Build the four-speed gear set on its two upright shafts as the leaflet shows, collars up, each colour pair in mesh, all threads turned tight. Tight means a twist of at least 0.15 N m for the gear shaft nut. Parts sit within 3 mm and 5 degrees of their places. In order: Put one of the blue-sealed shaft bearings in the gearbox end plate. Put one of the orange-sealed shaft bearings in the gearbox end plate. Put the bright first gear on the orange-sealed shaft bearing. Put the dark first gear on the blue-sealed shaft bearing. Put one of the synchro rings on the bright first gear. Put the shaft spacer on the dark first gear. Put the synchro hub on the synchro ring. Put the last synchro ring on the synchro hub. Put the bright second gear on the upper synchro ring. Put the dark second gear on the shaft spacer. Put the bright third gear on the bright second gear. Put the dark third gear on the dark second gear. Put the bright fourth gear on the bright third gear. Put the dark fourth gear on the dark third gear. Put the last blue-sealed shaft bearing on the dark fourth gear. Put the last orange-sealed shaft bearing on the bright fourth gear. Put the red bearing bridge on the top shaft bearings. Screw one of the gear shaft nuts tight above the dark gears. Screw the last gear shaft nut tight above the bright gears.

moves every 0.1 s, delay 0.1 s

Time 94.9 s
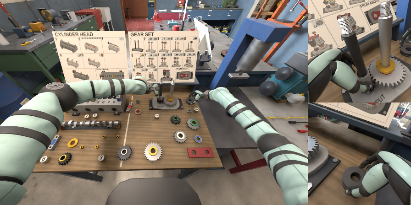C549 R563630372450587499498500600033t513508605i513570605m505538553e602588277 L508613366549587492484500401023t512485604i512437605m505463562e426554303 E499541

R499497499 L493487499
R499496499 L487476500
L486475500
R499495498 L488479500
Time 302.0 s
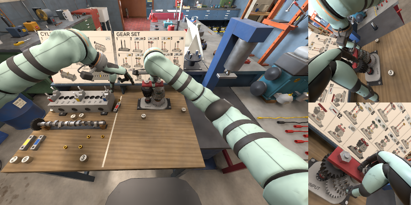C549 R500585361500600500515500599030t512509604i514568605m505537562e557570303 L465569335500600500414500449055t513507604i513415605m506464562e387545284 E499541

R515498505
R517499501
R517499495i498500500
R513498489i498498500
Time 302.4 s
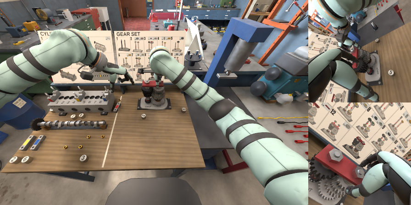C549 R506585362500600500515500599034t512509604i513574605m505537562e562571302 L465569335500600500414500449055t513507604i513415605m506464562e387545284 E499541

R508498486i499496500
R502498485i500494500
R496498485i500493500
R491499487i501493500
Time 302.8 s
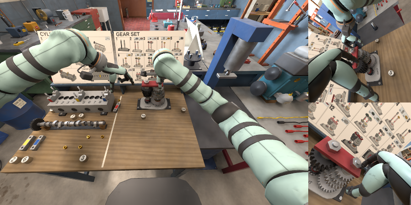C549 R507585357500600501516499599034t512509604i510573605m505537562e563574302 L465569335500600500414500449055t513507604i513415605m506464562e387545284 E499541

R487498491i502493500
R484498496i502495500
R484499503i502499500
R488500505i502502501
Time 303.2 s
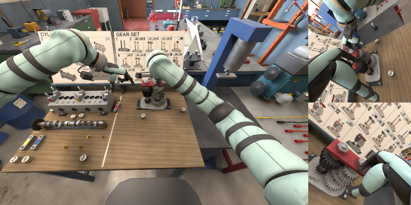C549 R502585356500600500516500599029t512509604i512564605m505537562e559573303 L465569335500600500414500449055t513507604i513415605m506464562e387545284 E499541

Ri501504501
Ri500504500
hold
Ri499504500
